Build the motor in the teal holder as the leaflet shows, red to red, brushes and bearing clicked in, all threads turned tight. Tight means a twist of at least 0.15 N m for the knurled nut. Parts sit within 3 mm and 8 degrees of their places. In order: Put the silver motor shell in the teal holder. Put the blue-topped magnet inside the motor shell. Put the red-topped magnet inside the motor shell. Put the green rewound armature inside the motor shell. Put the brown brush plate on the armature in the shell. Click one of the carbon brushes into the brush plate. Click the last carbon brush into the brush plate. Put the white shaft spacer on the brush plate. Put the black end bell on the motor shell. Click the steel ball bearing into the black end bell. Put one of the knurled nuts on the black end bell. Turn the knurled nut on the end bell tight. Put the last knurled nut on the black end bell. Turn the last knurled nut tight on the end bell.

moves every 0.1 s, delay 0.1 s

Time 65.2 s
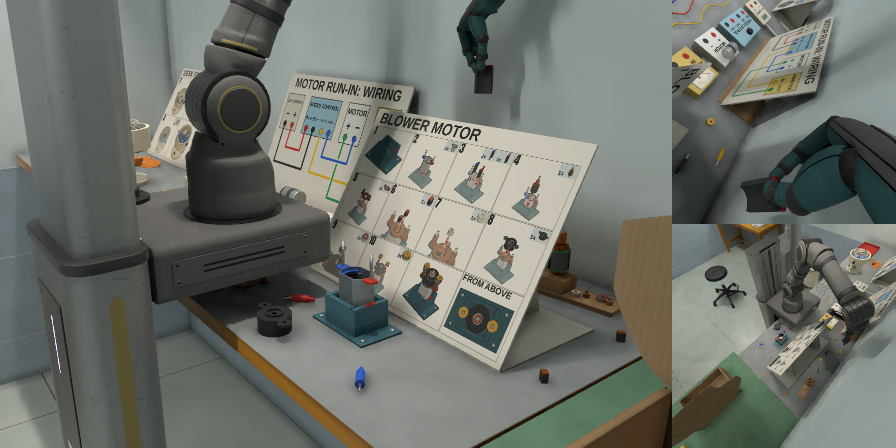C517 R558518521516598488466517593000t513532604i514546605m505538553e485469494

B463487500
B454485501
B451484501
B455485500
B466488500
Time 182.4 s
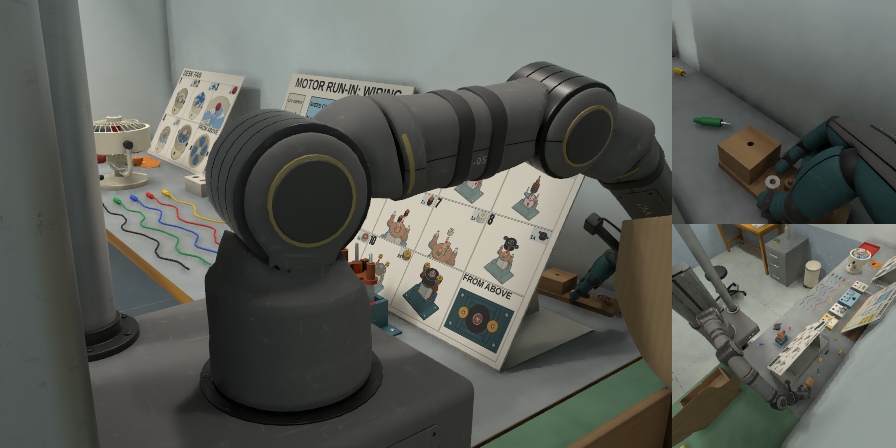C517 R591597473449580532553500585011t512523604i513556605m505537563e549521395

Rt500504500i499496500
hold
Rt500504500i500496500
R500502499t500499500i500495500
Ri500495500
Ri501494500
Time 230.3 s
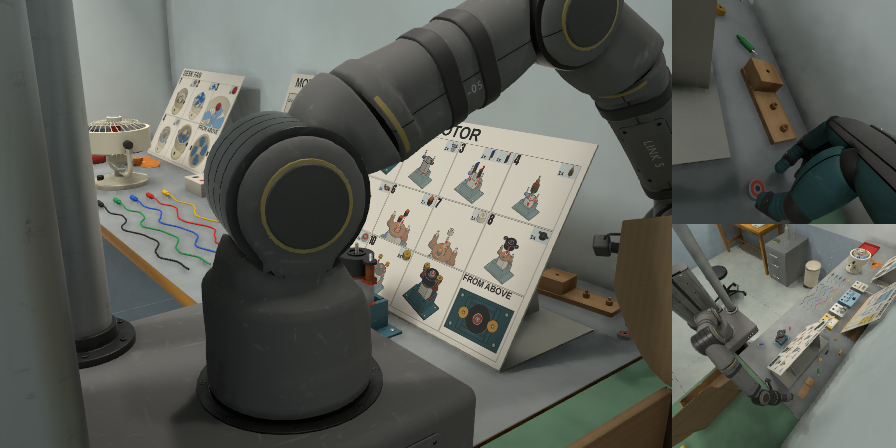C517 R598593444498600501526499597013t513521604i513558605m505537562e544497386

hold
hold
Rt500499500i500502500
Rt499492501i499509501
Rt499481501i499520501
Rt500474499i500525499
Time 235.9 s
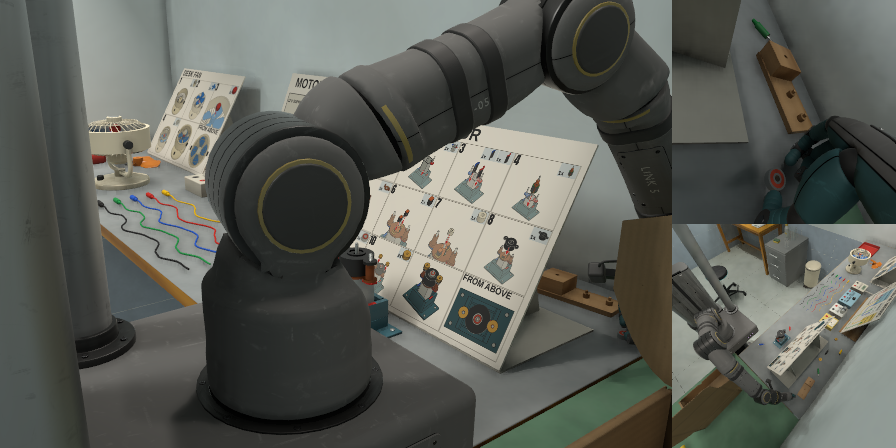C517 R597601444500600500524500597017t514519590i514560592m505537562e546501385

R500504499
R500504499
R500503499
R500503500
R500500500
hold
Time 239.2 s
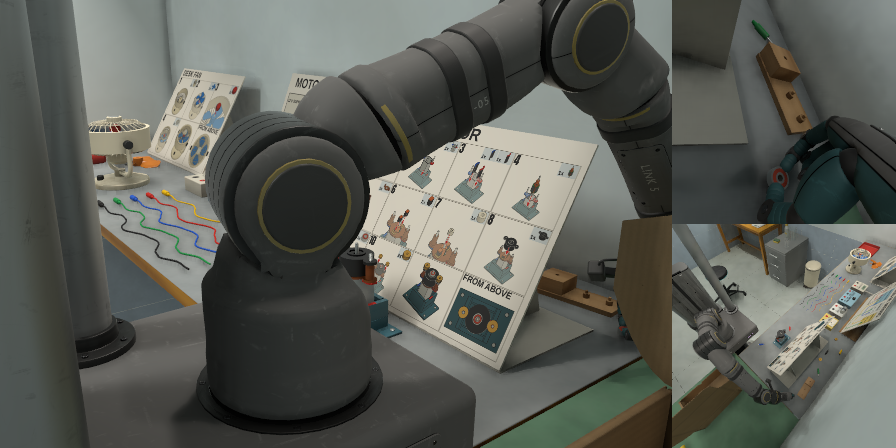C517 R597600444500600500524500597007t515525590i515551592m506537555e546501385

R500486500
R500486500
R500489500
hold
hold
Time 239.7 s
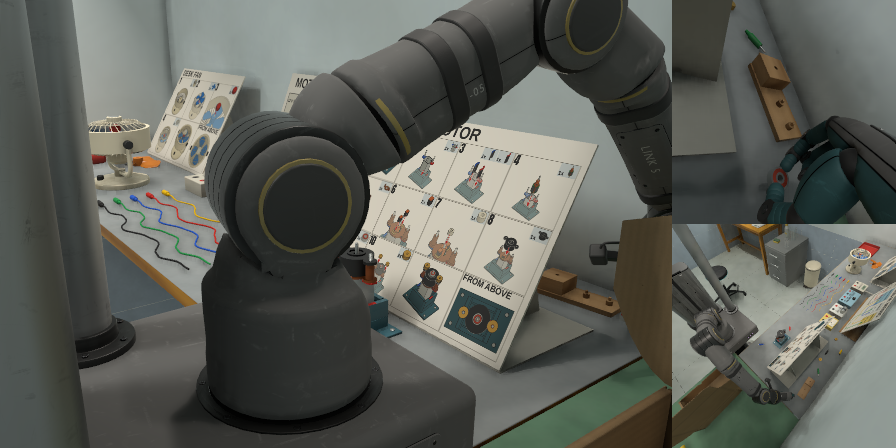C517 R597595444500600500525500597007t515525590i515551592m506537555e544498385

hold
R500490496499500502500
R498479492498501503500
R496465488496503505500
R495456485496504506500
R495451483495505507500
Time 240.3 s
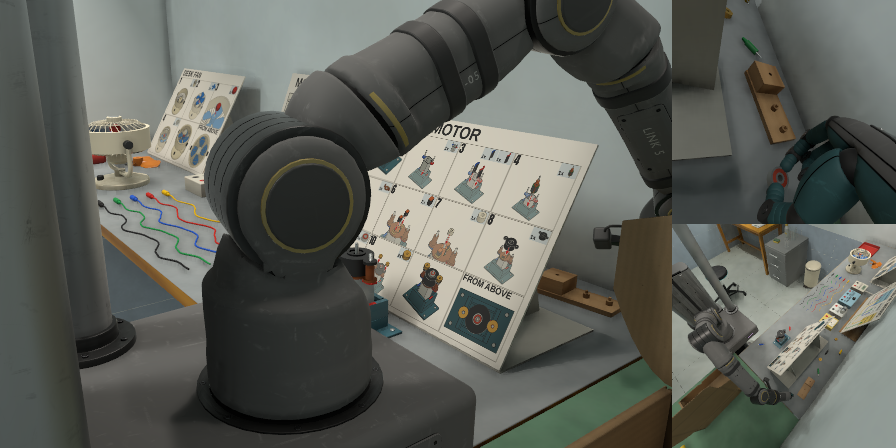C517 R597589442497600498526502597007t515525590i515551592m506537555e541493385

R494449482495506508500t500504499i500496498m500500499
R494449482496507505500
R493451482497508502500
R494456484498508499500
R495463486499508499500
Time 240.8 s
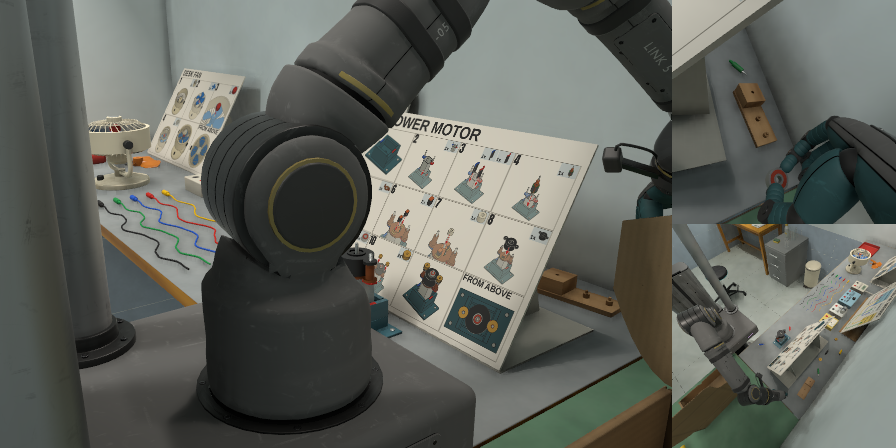C517 R594568434489599493534510593007t515524591i515551592m506537554e531481383

R496471490499507499500
R497478492499505499500
R498486496
hold
hold
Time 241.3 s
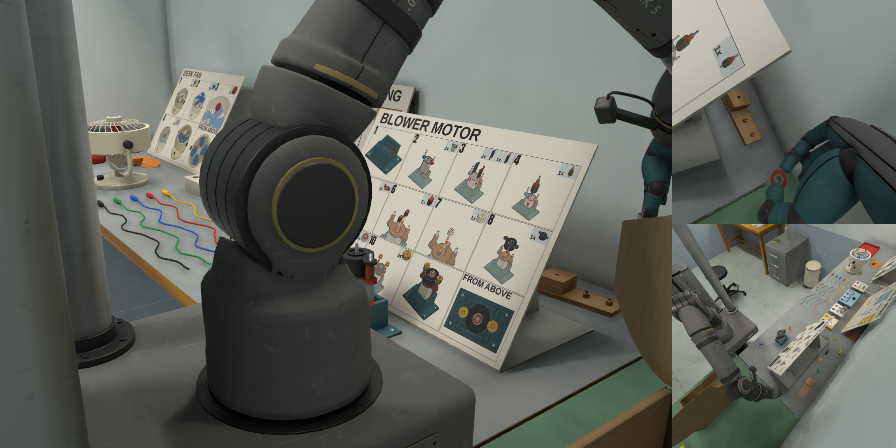C517 R592555430491599493543510590007t515524591i515551592m506537554e522474380

R501500499
hold
B499500500
B492502500
B478505500
B463508500
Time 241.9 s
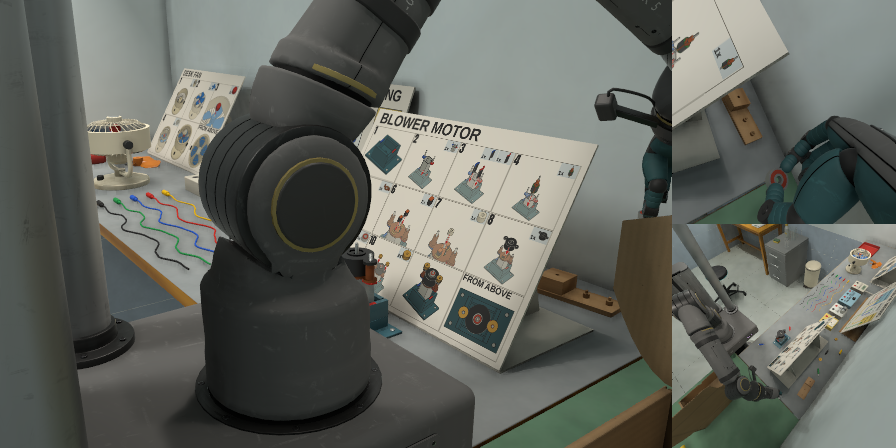C517 R591556430490599493543511590007t515524591i515551592m506537554e521474380

B452510500
B446511500
R500500500500501500500 B446511500
B452510500
R501500500 B463508500
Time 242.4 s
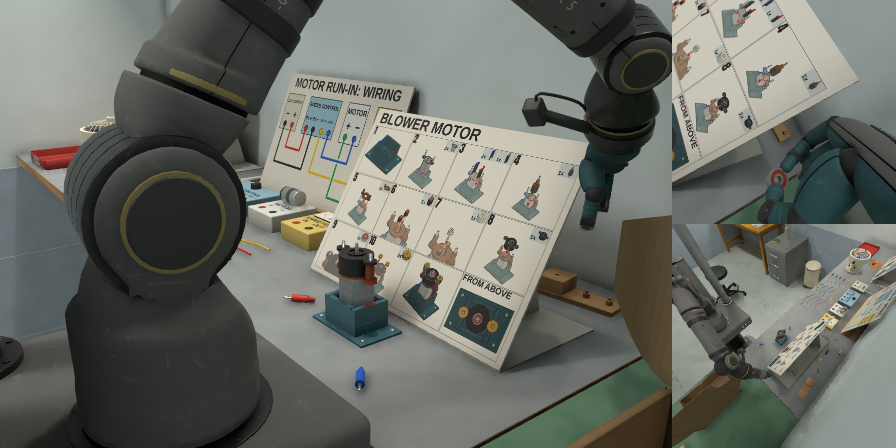C517 R568555419491599493543511590007t515524591i515551592m506537554e498474369

B477505500
hold
hold
hold
hold
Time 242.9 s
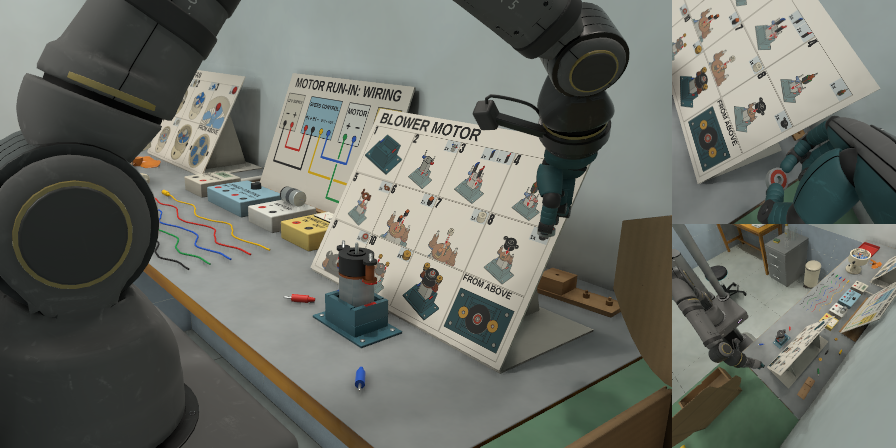C517 R558555415491599493544511589007t515524591i515551592m506537554e488474365

hold
hold
hold
R490501504500498500500
R479502509500496499500
R465502516500493499500
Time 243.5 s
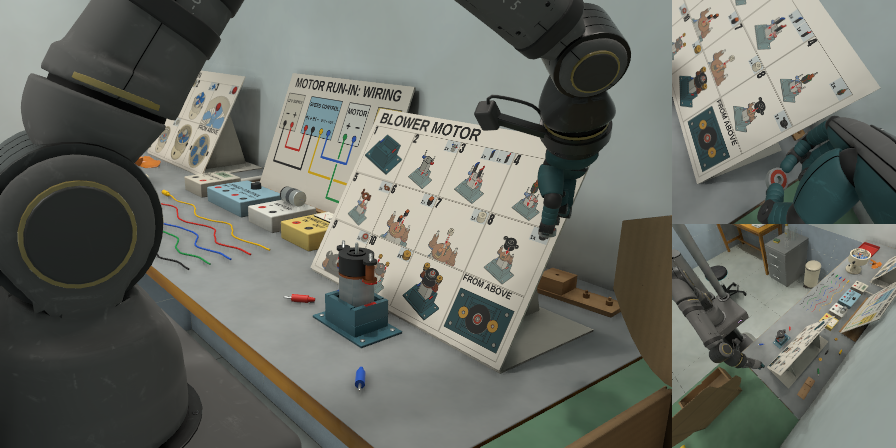C517 R557555415491599493543511590007t515524591i515551592m506537554e488473365

R455503520500490498500
R449504524500489498500
R447506526501488498500
R448507530501489498500
R449509533501489498500t501505498
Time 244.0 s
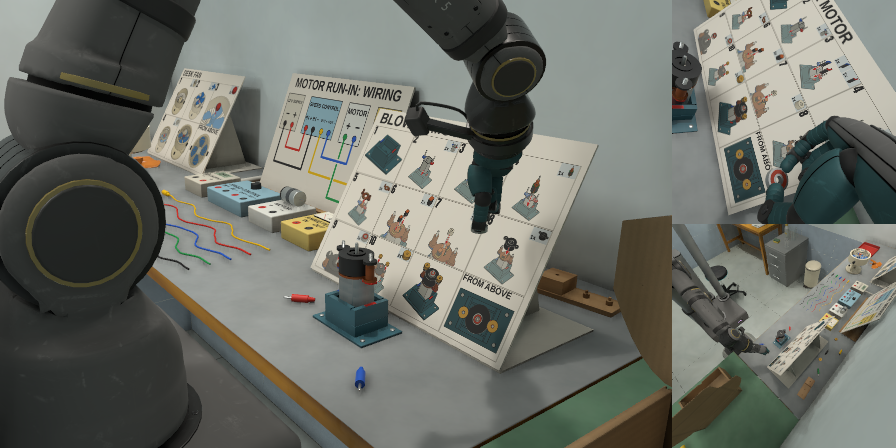C517 R539557424495600492531509595007t515524591i515551592m506537554e480469364

R452511536502490499500
R456512538502490499500
R460513539502491499500
R464513538502491499500
R469513534502494499500
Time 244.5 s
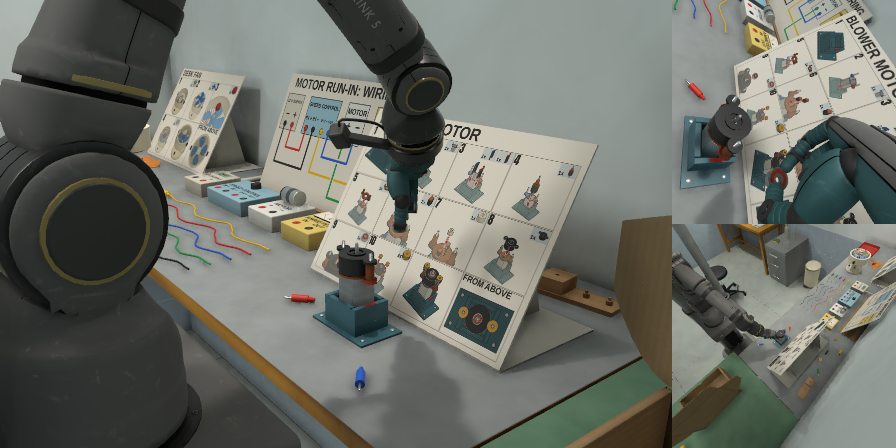C517 R518562439498600494516507598007t515525591i515551592m506537554e476469367

R475512530
R481510524
R487507518
R492505510
hold
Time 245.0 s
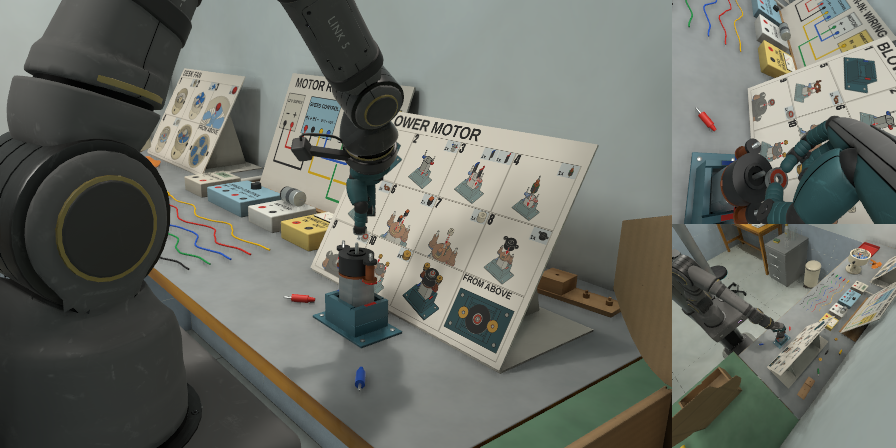C517 R508567452500600495511505599007t515525591i515551592m506537554e477472374

hold
R501499500
hold
R501499500500500501500
R502501501495500504500
R503504503490500507500
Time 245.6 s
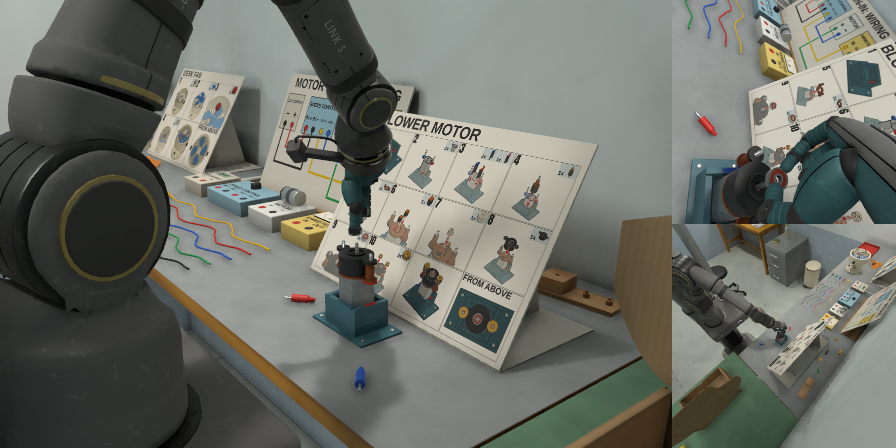C517 R507567453499600495511505599007t515525591i515551592m506537554e477472374

R503506503489500506500
R503507502491500504500
R502505500
R502503499498500501500
hold
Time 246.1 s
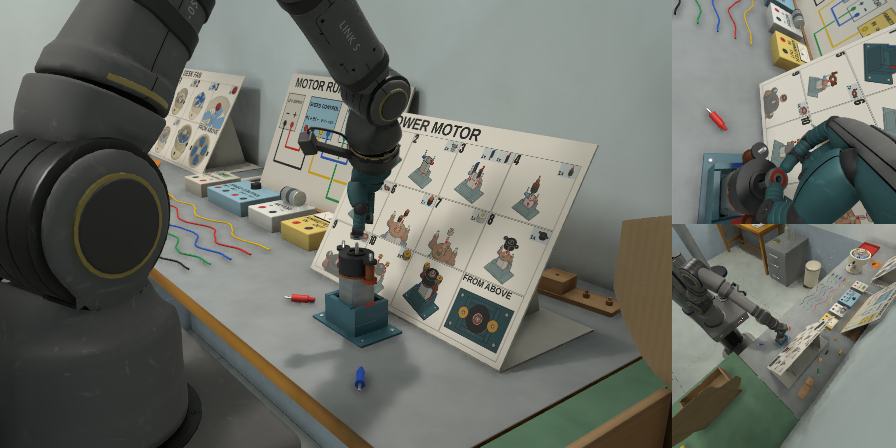C517 R507570454492598483510518598007t515525591i515551592m506537554e477475380

hold
R500499500
hold
R500500500
R499501500500501501500
R499503500
R500504500
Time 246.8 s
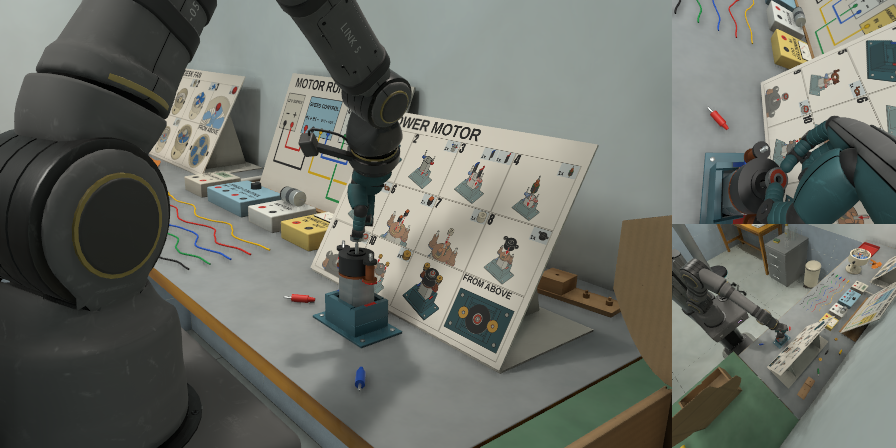C517 R507570454491598483511518598007t515525591i515551592m506537554e478476381

R500505499
R501506499
R501506499
R501506500
R501506500
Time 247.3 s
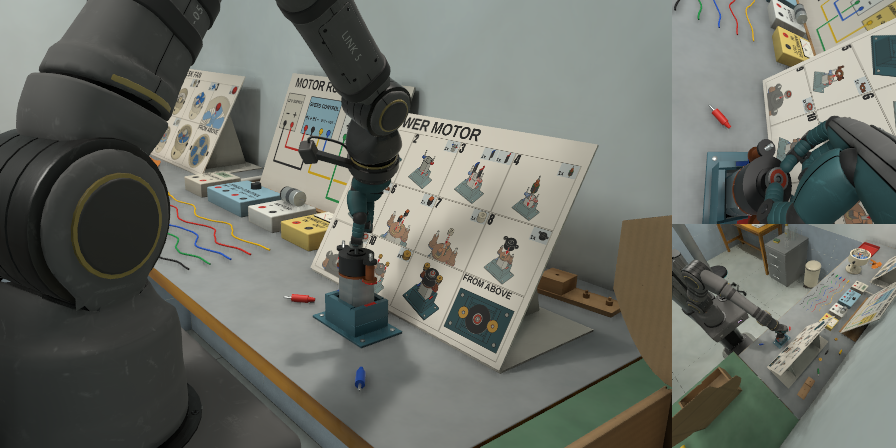C517 R507573454491598483511518598007t515525591i515551592m506537554e478476381

R501505499
R501505499
R500505499
R500504500
R500499499
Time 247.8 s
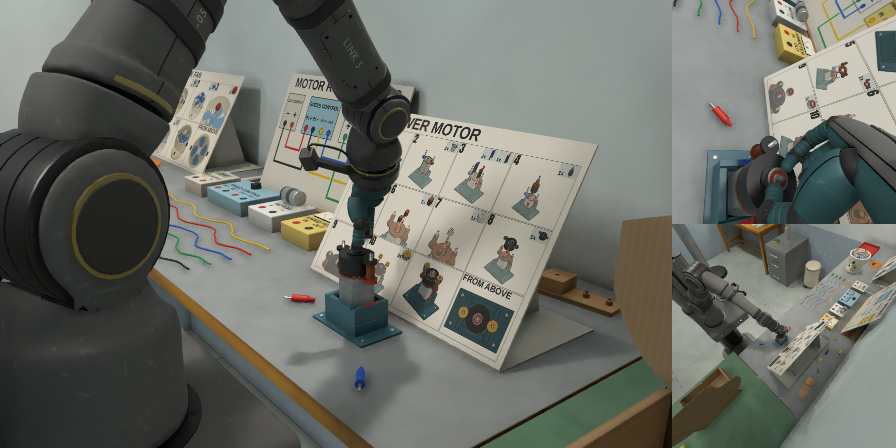C517 R507575454491598483511518598007t515524591i515551591m506537554e479477382

hold
hold
hold
hold
R501500500
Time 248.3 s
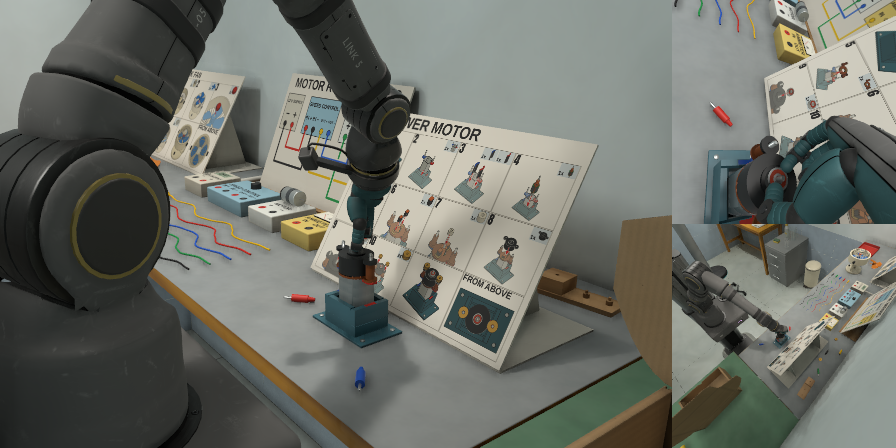C517 R507575454491598483511518598007t515524591i515551591m506537554e479477382

Rt500503499i500498500
Rt500501500i500499500
Rt500499500i500501500
Rt500498500i500502500
Rt500497500i500503500
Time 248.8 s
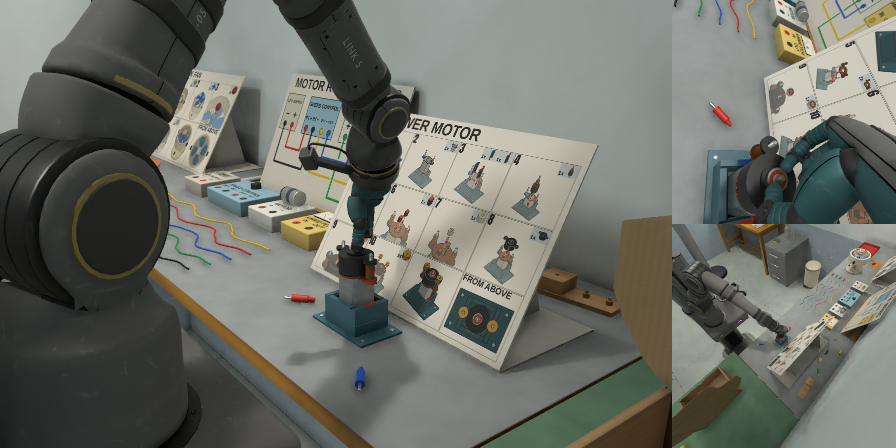C517 R507575454491598483511518598008t515524591i515551591m506537554e479477382

Rt500497500i500504500
Rt500499500i499503500
Ri499503500
Ri499502500m500500503
Rm500500505
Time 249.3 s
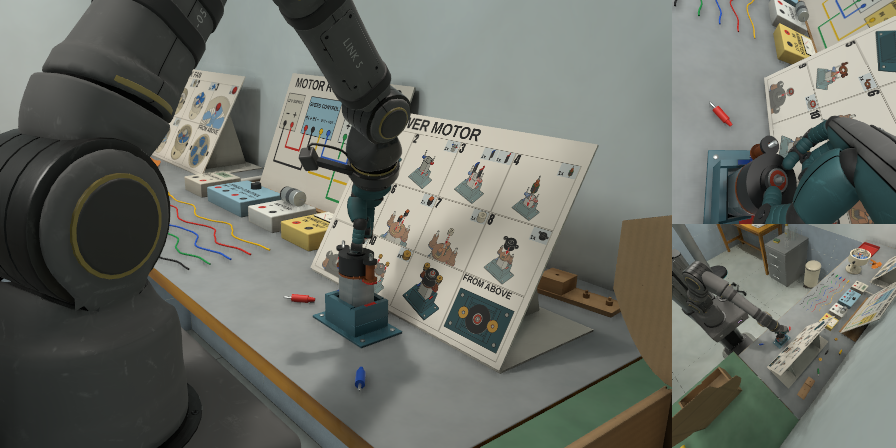C517 R507575454491598483511518598012t515521591i514556591m506537554e479477382

R500499499t499501499m500499506
Rm500500505
R500498500
R501495500
R501493499501499499500m500500501
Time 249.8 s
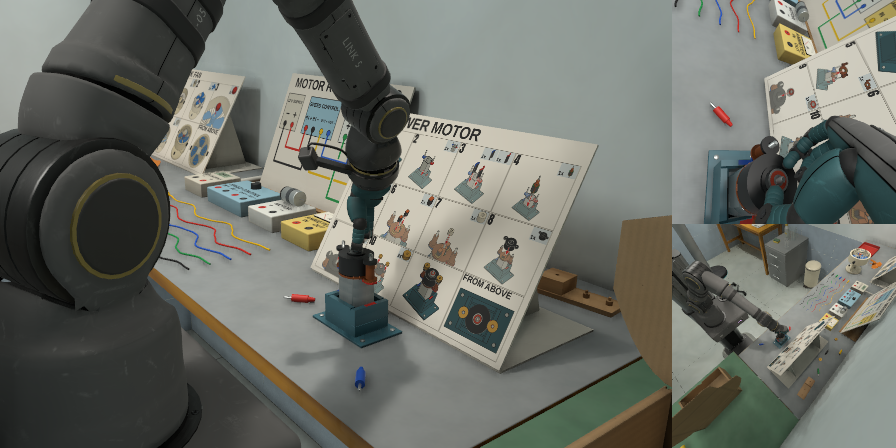C517 R507574454491598483511518598012t514522590i514556591m506537561e479477382

R500494498506499497500
R499497498511499495500
R498499497514500494500
R499500497513500493500
R500500497
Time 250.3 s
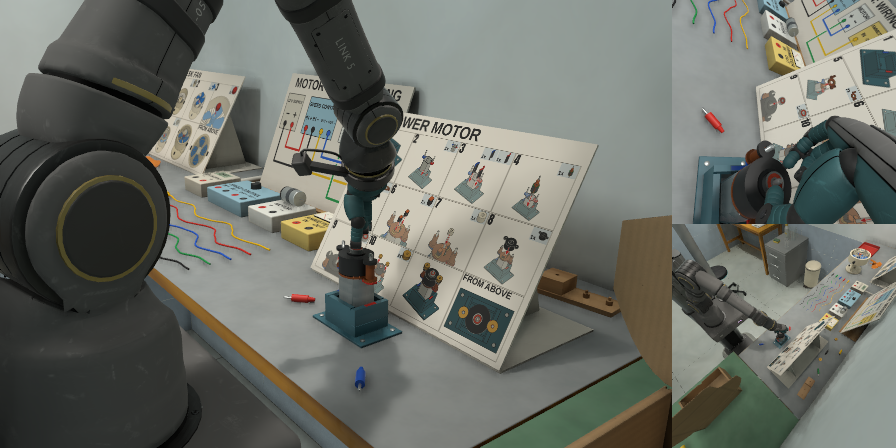C517 R506573454497600495511505599012t514522590i514557591m506537562e480475377

hold
hold
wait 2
Rt500504500i500497500
R501499499t500505500i500496500
Ri500496500
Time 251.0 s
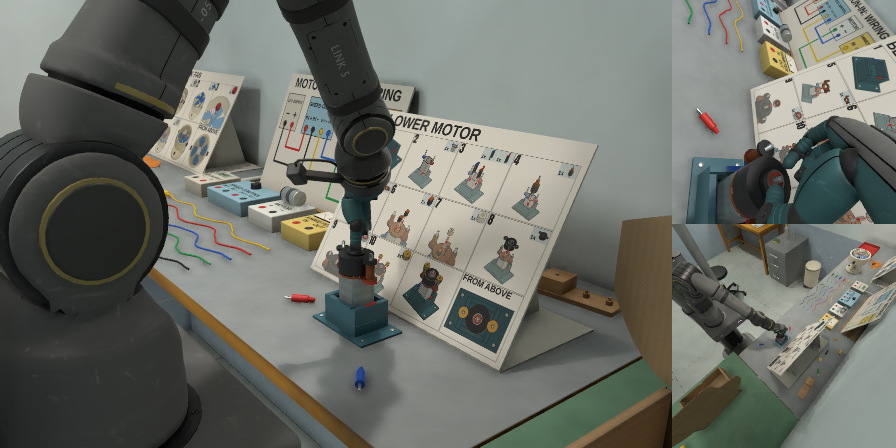C517 R507573454500600499511501599009t514524590i515555591m506537562e482474374

Ri500496500
Ri500496500
R501500500t500501500
Rt500502500
Rt500499500i500499500
hold
Rt501500500
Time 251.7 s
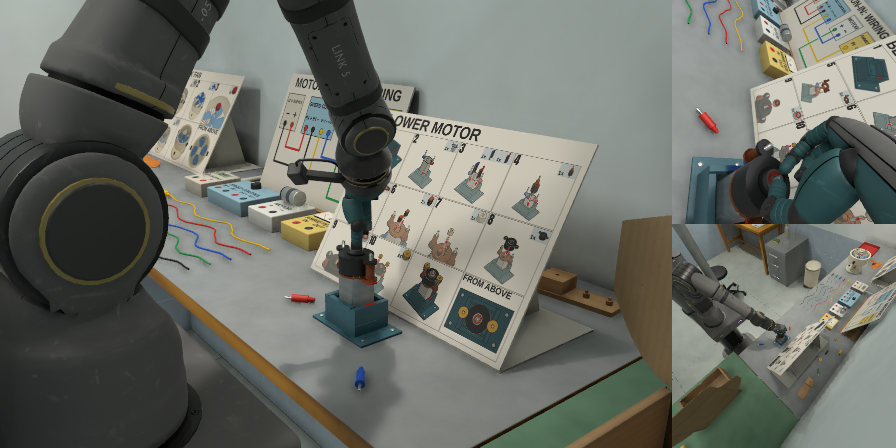C517 R507573454500600499511501599003t514527590i515549591m506537562e483474374

Rt501504499i501497499m500500499
Rt500501500i500500501m499500500
Rt500501500i500501500
Rm500500501
hold
R501501499
R501503499
R501504499
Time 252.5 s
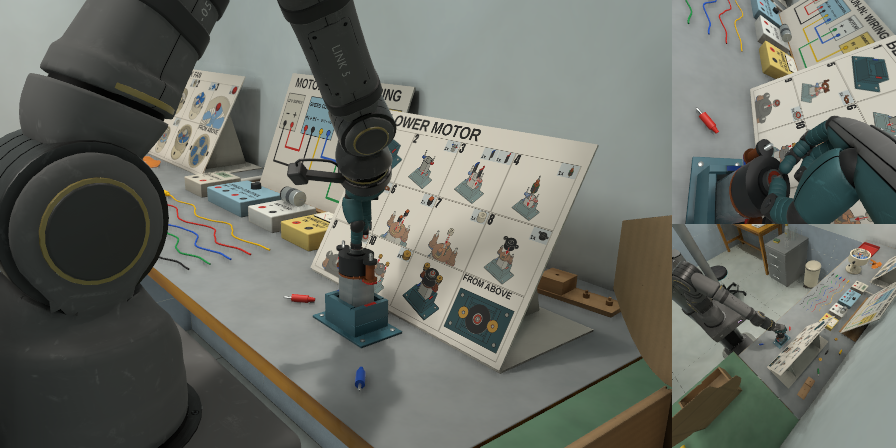C517 R507573454500600499511501599001t515529590i515549591m505537563e483474374

R501504500
R501504500
R501505499
R501506499t500500501i500500502
R500507499500500500500t500501500i500500501
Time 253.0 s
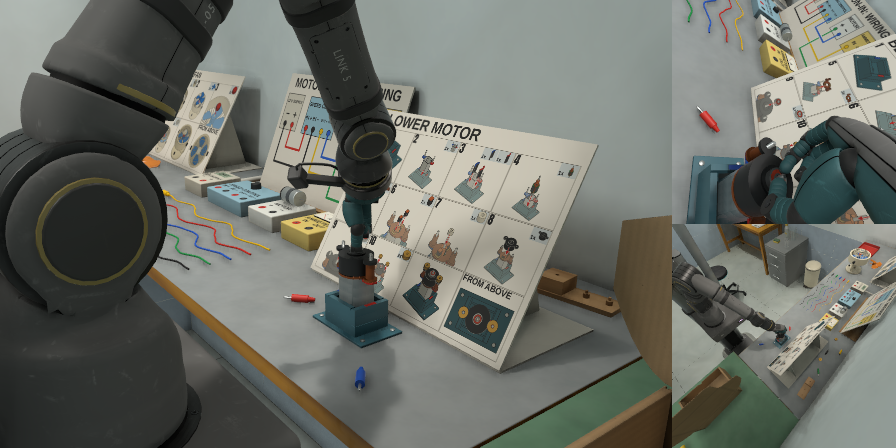C517 R507574454500600500511500599001t515529590i516549590m505537563e484475374

R500508499t500504499i500497499m500500498
R500510499t501507498i501495498m500500497
R501511499t501507498i501494498
R501511500m500500497
R501512500i500496500
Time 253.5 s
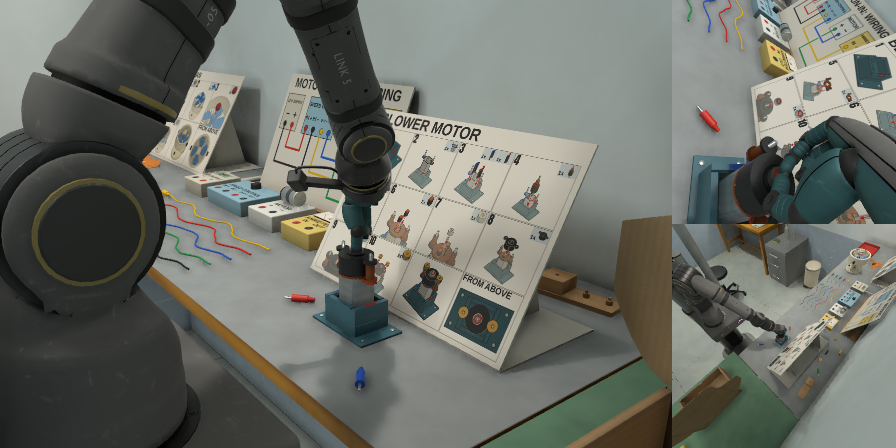C517 R507575454501600500511500599000t515532588i516547588m505537560e485475374

R501512499m500500497
hold
R501501500
Rm500500497
hold
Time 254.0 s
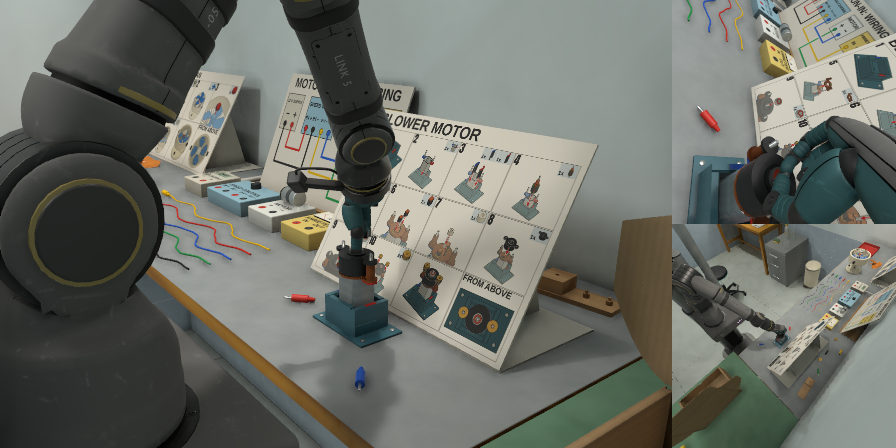C517 R507575454500600500511500599000t515532587i516547588m505537557e485475374

hold
R501502500500500500500t501506498i501496499m500501498
hold
R501500499t500504499i500497499
R500495498t500501500i500499500m500499501
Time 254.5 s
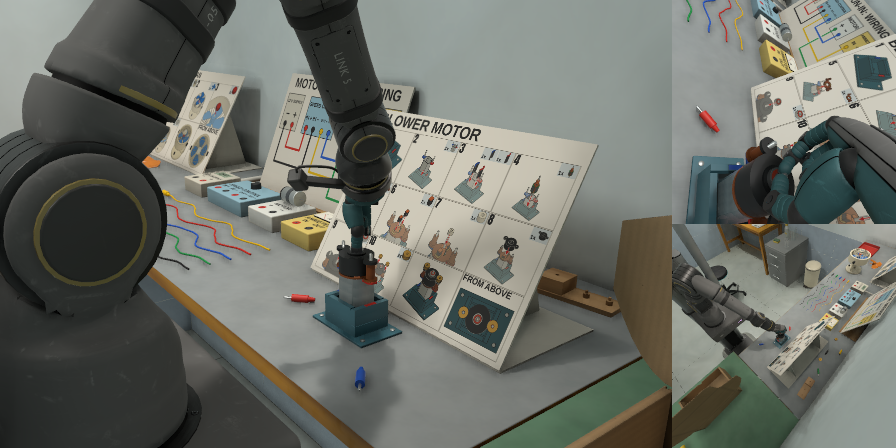C517 R507575454500600500511500599000t515532589i516546590m505538553e484475374

R501489499t500499500i500501500
R501483499t500498499i500502499
R501481500t500497499i500503499
Rt500492501i499508501m500500504
R500494500t500492502m500500505
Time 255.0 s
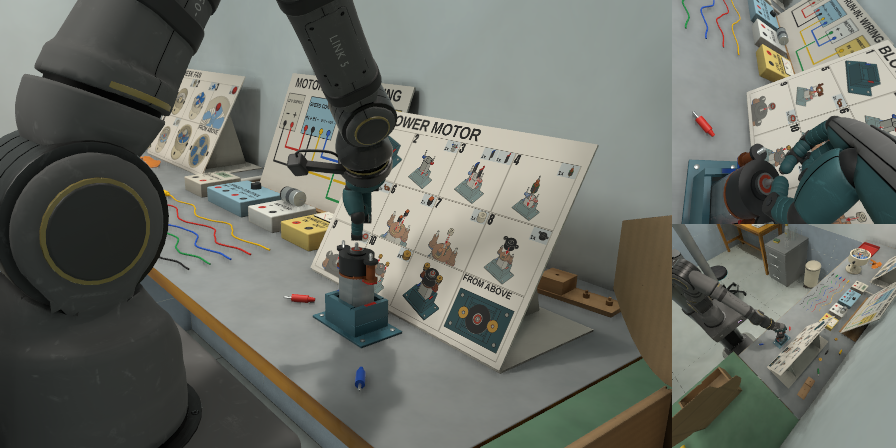C517 R507569454500600500511500599000t515530588i516549589m505537554e481473373

Ri499506502m500500505
Ri499503501m500500505
hold
Ri500501501
Rt500495505i499506507
Rt500485512i498517513
